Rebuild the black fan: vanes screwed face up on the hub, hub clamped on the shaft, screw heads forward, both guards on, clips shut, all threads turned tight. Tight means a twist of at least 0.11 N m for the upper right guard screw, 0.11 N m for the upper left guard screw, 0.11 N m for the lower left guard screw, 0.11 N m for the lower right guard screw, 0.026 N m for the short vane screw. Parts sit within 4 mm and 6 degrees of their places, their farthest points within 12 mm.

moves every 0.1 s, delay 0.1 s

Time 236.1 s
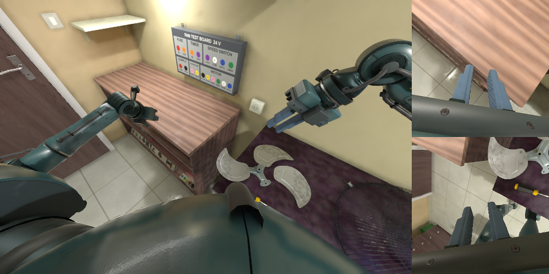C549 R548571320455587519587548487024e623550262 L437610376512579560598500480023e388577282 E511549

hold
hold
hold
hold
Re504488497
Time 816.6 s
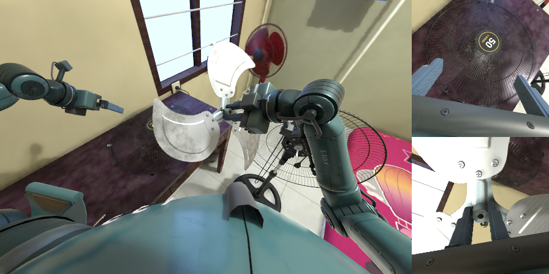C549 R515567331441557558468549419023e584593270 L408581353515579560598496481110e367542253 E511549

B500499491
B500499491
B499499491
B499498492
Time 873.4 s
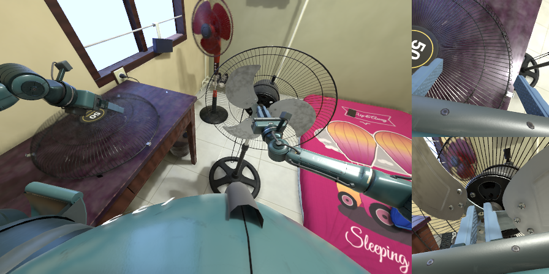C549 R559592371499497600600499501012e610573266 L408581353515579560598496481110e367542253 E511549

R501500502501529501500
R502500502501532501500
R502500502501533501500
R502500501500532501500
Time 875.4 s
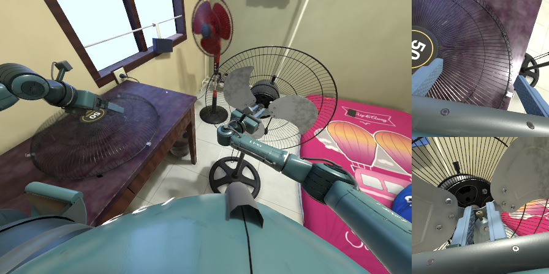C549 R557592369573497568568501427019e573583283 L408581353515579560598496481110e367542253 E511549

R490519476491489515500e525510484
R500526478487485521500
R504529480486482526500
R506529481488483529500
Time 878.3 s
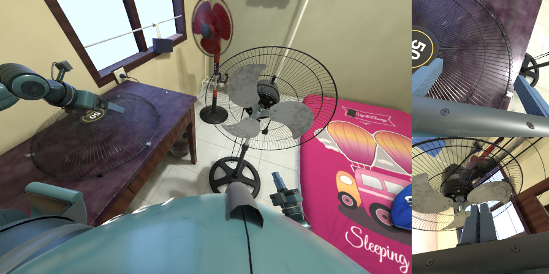C549 R578646323482480596451586509002e587609213 L408581353514579559598496481110e367542254 E511549

L472510513484481497500
L466511516480476496500
L463512517478473496500
L463512516478473497500
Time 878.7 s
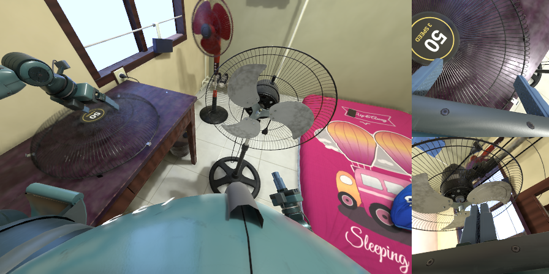C549 R578646323482480596451586509002e587609213 L399584357506588547600491503110e369538264 E511549

L464511516478474497500
L466511515479474496500
L471509513483478497500
L477506510487483498500e524494536
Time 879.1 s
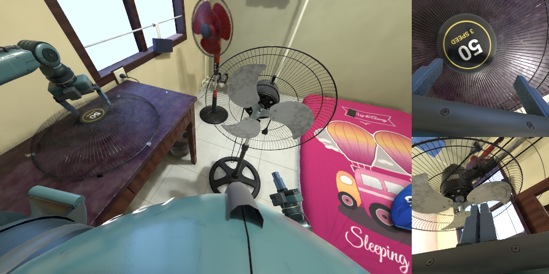C549 R578646323482480596451586509002e587609213 L384589364499599517590493543110e377534283 E511549

L487503506492490499500
hold
R500500500 L498500500
hold
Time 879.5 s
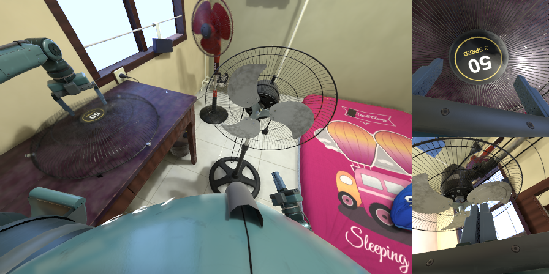C549 R578646323482480596451586509002e587609213 L376591368501600500579500562110e384532294 E511549

L499500500
hold
L500501500
L498507501
L496515501
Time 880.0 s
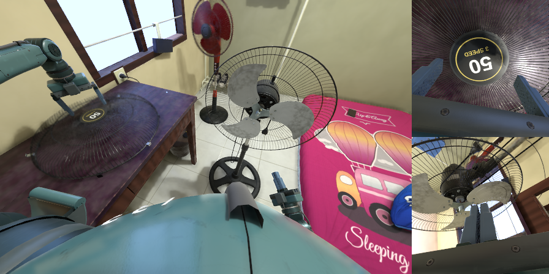C549 R578646323482480596451586509002e587609213 L376592368500600500579500562110e384532293 E511549

L497518501
L499516500
L500509500
hold
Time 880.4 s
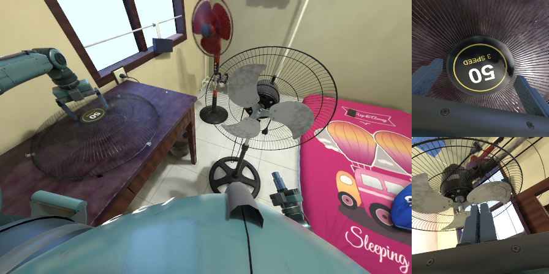C549 R578646323482480596451586509002e587609213 L375598368500600500579500562110e384535294 E511549

L500500500
hold
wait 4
L499502500
L499504500500500501500
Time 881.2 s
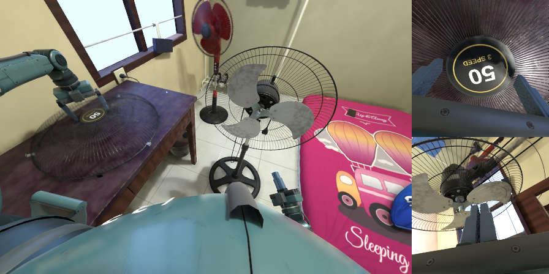C549 R578646323482480596451586509002e587609213 L375599368500600500579500562110e384535294 E511549

L500504501
hold
hold
hold
L500502499
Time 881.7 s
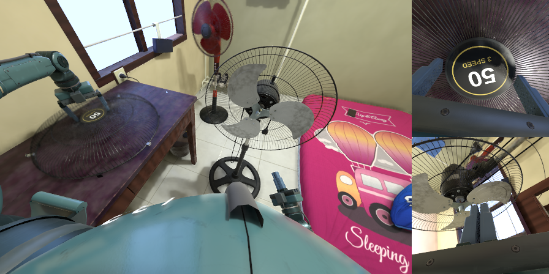C549 R578646323482480596451586509002e587609213 L375600368500600500579500562110e384535295 E511549

L500504499
L500506500
L500508500
L500509500
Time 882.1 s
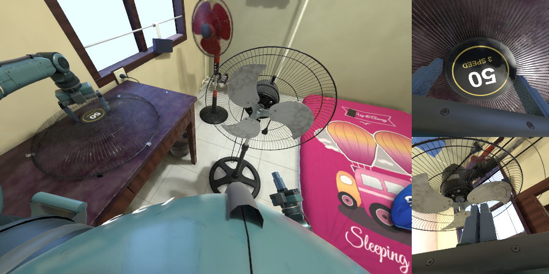C549 R578646323482480596451586509002e587609213 L375600368499600500579500562110e384536295 E511549

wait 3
L500508500
L500507500
L500507500499500500460
L500506500499500500460
L500506500500500500460
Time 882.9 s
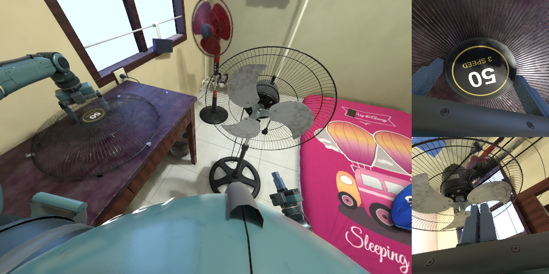C549 R578646324482480596450586509002e587609213 L375600368499600500579500562105e384536295 E511549

L499506500500500500490
L499506500500500500490
L499506500499500500490
hold
hold
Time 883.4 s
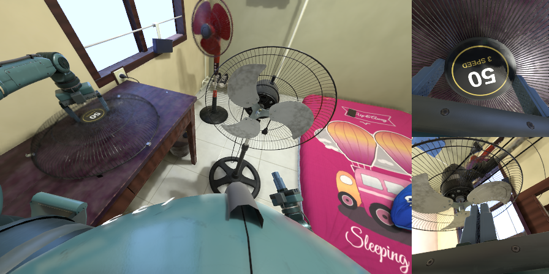C549 R578646323482480596451586509002e587609213 L375600368499600500579500562105e384536295 E511549

L499506500500500500500
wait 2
L500506500500499500500
L500504498500494500500
L501503497500489500500
L502502496499485500500
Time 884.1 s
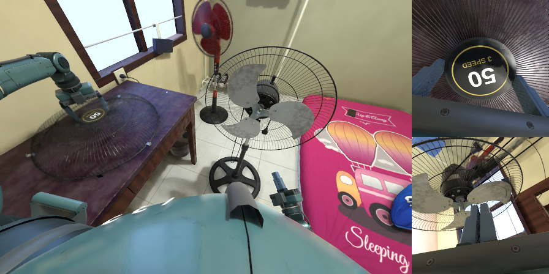C549 R578646323482480596451586509002e587609213 L375600368499600500578500563105e384536294 E511549

L502502495499482499500
L502502495499480499500
L502503495500481500500
L501503495500481500500
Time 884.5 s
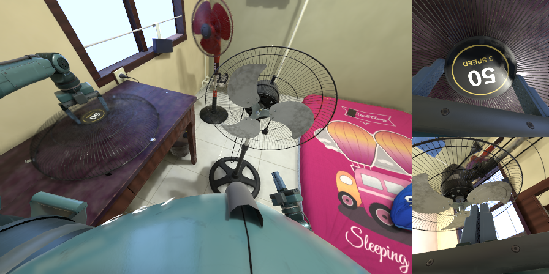C549 R578646323482480596451586509002e587609213 L376600366500600500565500576105e383536293 E511549

L501502495500480500500
L502502496500480499500
L502503495500481499500
L501502495499481500500
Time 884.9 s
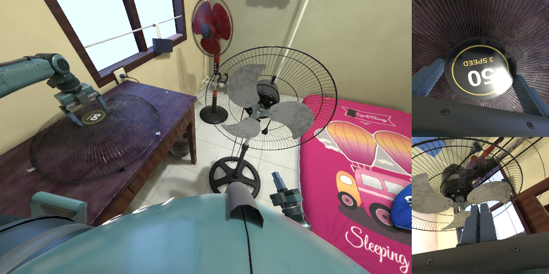C549 R578646323482480596451586509002e587609213 L377600365499600500550500587106e381536290 E511549

L501502495500480500500
L502502496500481500500
L502502496500481500500
L502502496500481500500
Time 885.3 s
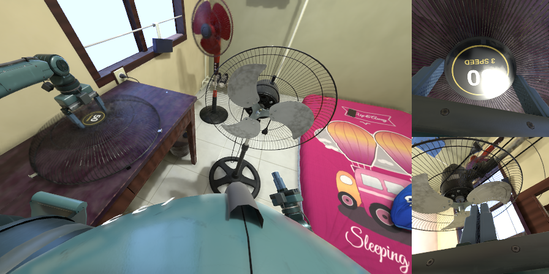C549 R578646323482480596451586509002e587609213 L378600363499600500528500596106e380536288 E511549

L502502495500482500500
L502502495500482500500
L503502495500482500500
L506502495500484500500
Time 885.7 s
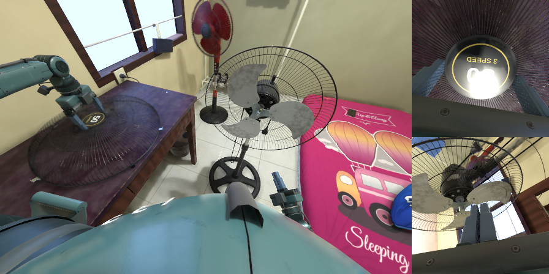C549 R578646323482480596451586509002e587609213 L379600361499600500507500600105e378536287 E511549

L510502495500488499500
L514502494500491499500
L517502493
L512502495
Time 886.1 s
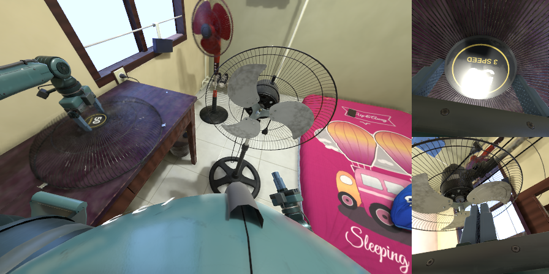C549 R578646323482480596451586509002e587609213 L383600359499600501493499600105e377536284 E511549

L506502497
L502502499498500499500
hold
L500500500500500500500
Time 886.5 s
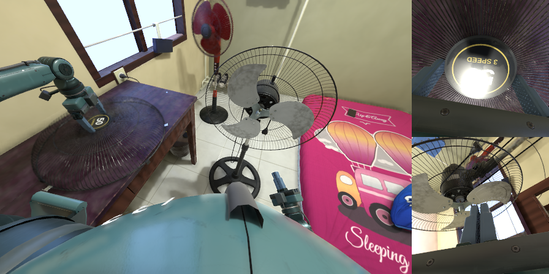C549 R578646323482480596451586509002e587609213 L386600357500600501490499600105e376536283 E511549

hold
hold
hold
L500500500500500500510
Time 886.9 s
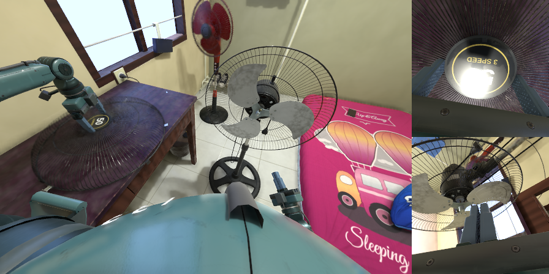C549 R578646323482480596451586509002e587609213 L386600357500600501490499600105e376536283 E511549

hold
hold
hold
L501495500499500500500
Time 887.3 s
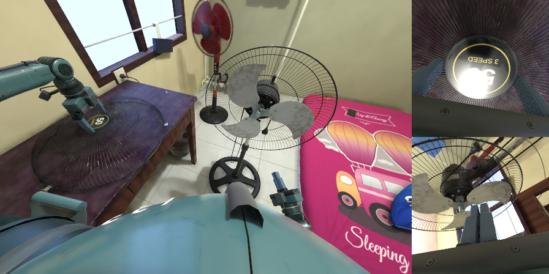C549 R578646323482480596451586509002e587609213 L386600357500600501490499600110e376536283 E511549

L501489500
L501486501499501500500
L500487500
L500492500500500500500
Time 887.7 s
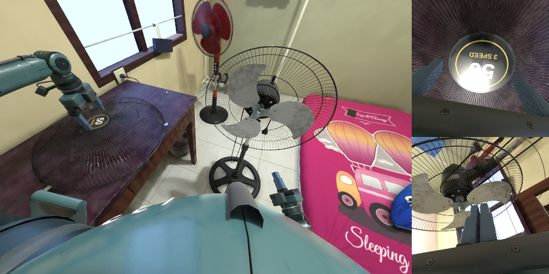C549 R578646323482480596451586509002e587609213 L386596357500600500491500600110e377536283 E511549

hold
hold
hold
R507496504499502499500 L513500503500499500460
R514491509498505498500 L528500507500499500460
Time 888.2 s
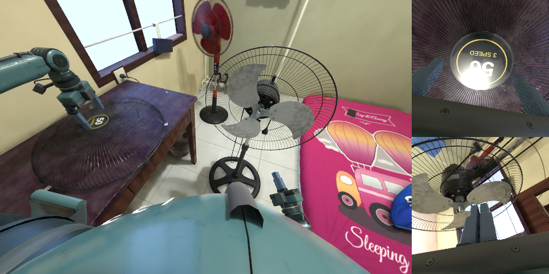C549 R578646323482480596451587509002e587609213 L386594357500600500491500600110e376535283 E511549

R522485514498508497500 L544500511500498500460
R527482517497510497500 L553500512500497500460
R529481519497510496500 L557500513500497500460e519495526
R529481519497510496500 L558500514500497500463e523494529
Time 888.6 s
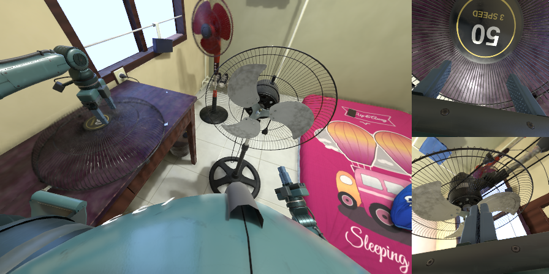C549 R585641328489483598454588511002e587608212 L399594360499600500488500599086e381535290 E511549

R530480519497511496500 L558499514500497499500
R529480519497511496500 L557500513500497499500
R529480519497510496500 L558500513500497500500
R529480518497510496500 L558500513500497500500
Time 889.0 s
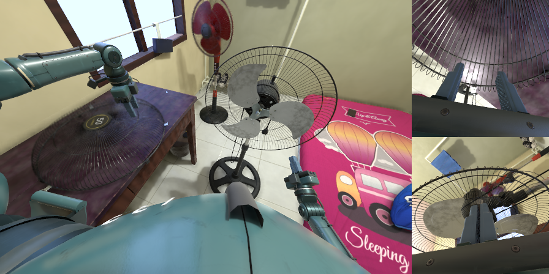C549 R599632337505488599462592513002e586609214 L426594367500600500483500599045e391533302 E511549

R529480518497511496500 L557500513500497500500e536496525
R528481517497510497500 L552504512500497500500
R524484515497508497500 L532522508
R518488511498507498500 L510541503500498499500
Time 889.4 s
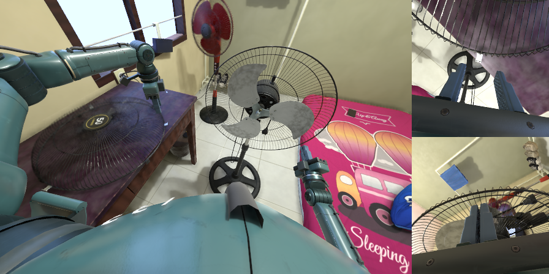C549 R611623344519491598469594514002e583611220 L450594372499600500479500598044e406532313 E511549

R509493506 L496545499
R503497502 L495535499
L497519499
hold
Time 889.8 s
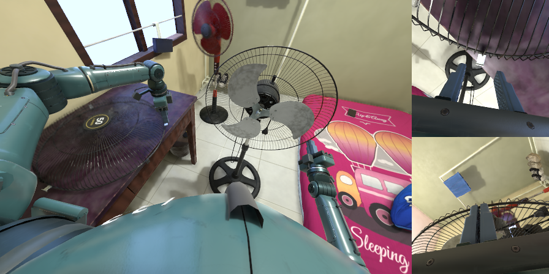C549 R616620347525493596472595514002e581612223 L452611373500600499477501597044e409540314 E511549

hold
hold
hold
R501500502500500499500
R502500504
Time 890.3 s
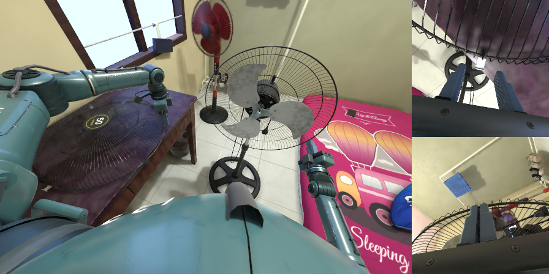C549 R616620347525493596472595514002e581612223 L452612373500600500477500597044e408541314 E511549

R502500505
R503500505500499500500
R504499504
R505499503500498500500
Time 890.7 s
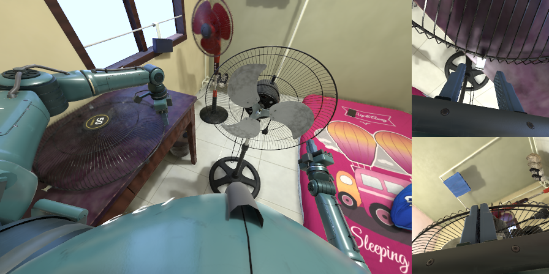C549 R617620349525493597473595514002e582611225 L452612373500600500477500597044e408541314 E511549

R505500503500498500500
R506500503500498500500
R505500504500498500500
R505500504500498500500
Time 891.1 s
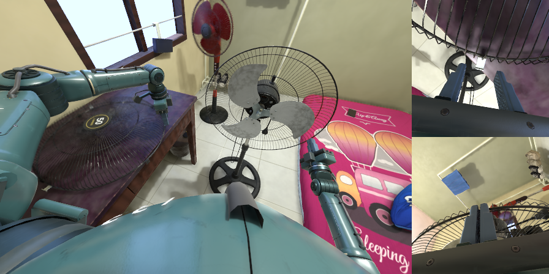C549 R618620350522492597472595513002e587609226 L452612373500600500477500597044e408541314 E511549

R505500504500498500500
R505500504
R506500504499498500500
R506500504
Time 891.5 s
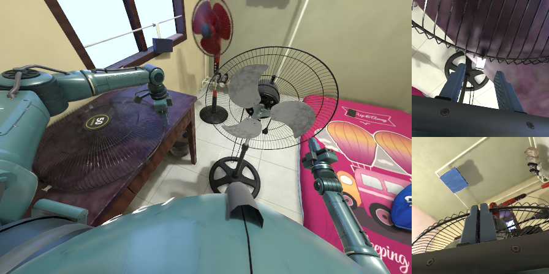C549 R620620352519492598472595513002e591607227 L452612373500600500477500597044e408541314 E511549

R506500504500498500500
R505500504
R505500504500498501500
R504500505500498501500
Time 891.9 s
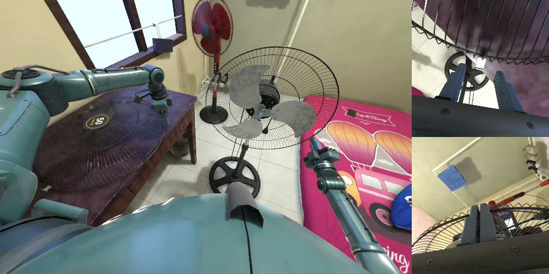C549 R622620353516493598472595512002e595605228 L452612373500600500477500597044e408541314 E511549

R505500505500498500500
R505500504
hold
R502500501500500500500
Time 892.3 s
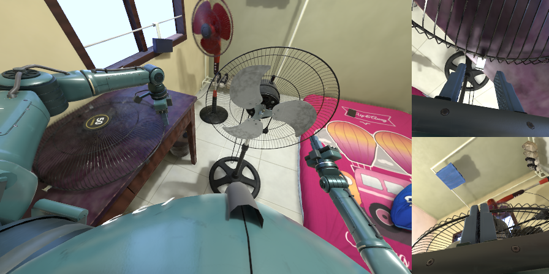C549 R623620355513493599471595511002e598603230 L452612373500600500477500597044e408541314 E511549

R501500501
hold
R501500499
R499501489
R497503477
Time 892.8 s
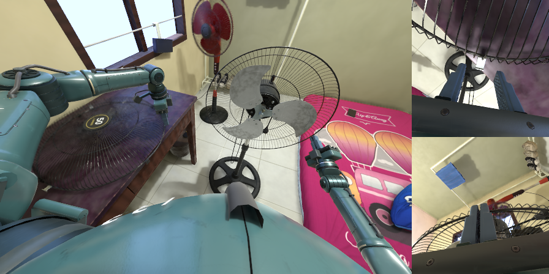C549 R624620355513493599471595511002e598603230 L452612373500600500477500597044e408541314 E511549

R493509465501498502500
R489516459502496503500
R486523458503494504500
R484526459504493505500e502495475
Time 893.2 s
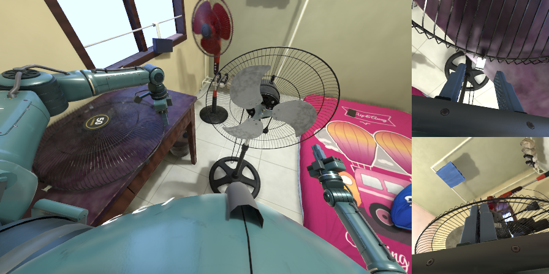C549 R621624342510492599469594511002e598603218 L452612373500600500477500597044e408541314 E511549

R483528460505493506500e502495480
R483529459505493506500
R483528459505493506500
R484527461504493506500
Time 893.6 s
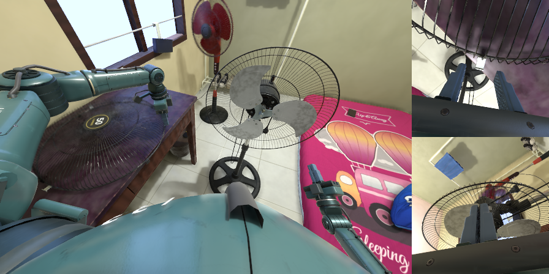C549 R614635324501486599460591513002e598602208 L452612373500600500477500597044e408541314 E511549

R486523467503494505500
R489517476503495503500
R494509487
R498503496
